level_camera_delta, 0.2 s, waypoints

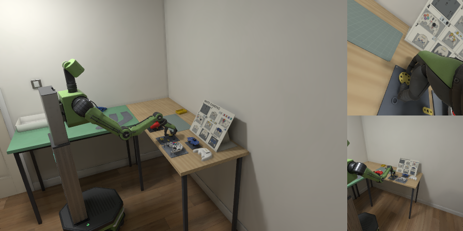R -59 885 1709, -1 100 0, 96 1 30, 18, tips 16 22 106, 17 68 107, 6 43 71, -10 41 63. Base. Camera 892, -2 38 92, 100 4 0

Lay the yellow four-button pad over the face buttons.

R500487501500500499499t500500500i500499499m500500500r500500500 B500500500
